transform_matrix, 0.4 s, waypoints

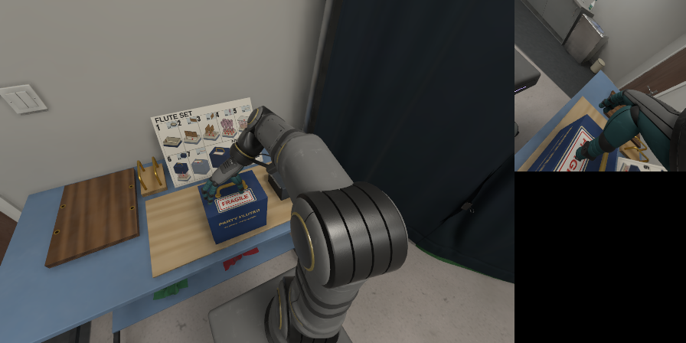R 363 52 1073, 1 4 -100, 3 100 4, 75, tips 12 -4 104, 17 84 106, 4 83 105. Base. Camera 13 124 1512, 64 -30 -71, -42 -91 0
matrix: -0.999 0.034 0.006 0.363 0.034 0.998 0.045 0.052 -0.004 0.045 -0.999 1.073; gripper: 0.075; thumb: 0.012 -0.004 0.104; index: 0.017 0.084 0.106; middle: 0.004 0.083 0.105
base: 0.000 0.000 0.000

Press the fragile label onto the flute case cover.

matrix: -1.000 0.031 -0.001 0.305 0.031 0.999 0.042 0.054 0.002 0.042 -0.999 1.088; gripper: 0.081; thumb: 0.013 -0.011 0.103; index: 0.017 0.089 0.105; middle: 0.003 0.089 0.105
